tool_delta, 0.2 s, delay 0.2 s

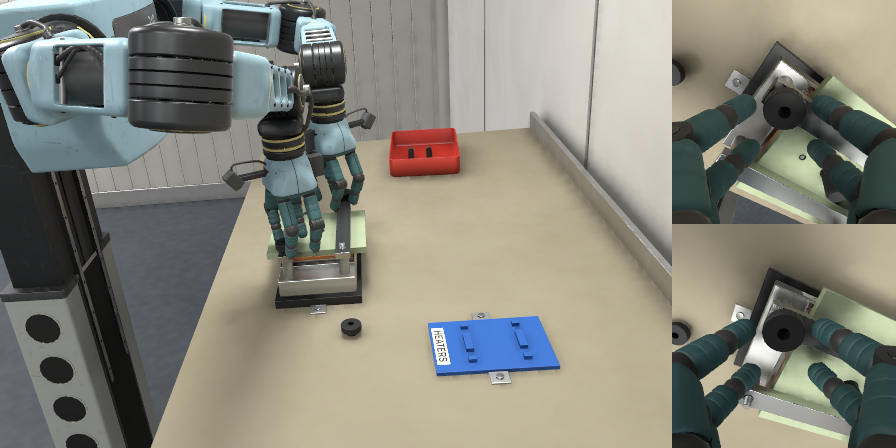R -100 433 883, 0 100 0, -38 0 92, 37, tips 19 -27 131, 19 27 131, -19 26 131, -19 -26 131. L -43 433 1040, -1 100 0, 56 0 -83, 37, tips 19 27 131, 19 -27 131, -19 -26 131, -19 26 131. Base. Camera 530, -4 42 91, 100 9 0

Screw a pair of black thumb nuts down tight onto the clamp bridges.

R511517500500500369499t500500500i500500500m500500500r500500500 L510516499499499369501t500500500i500500500m500500500r500500500 B500500500
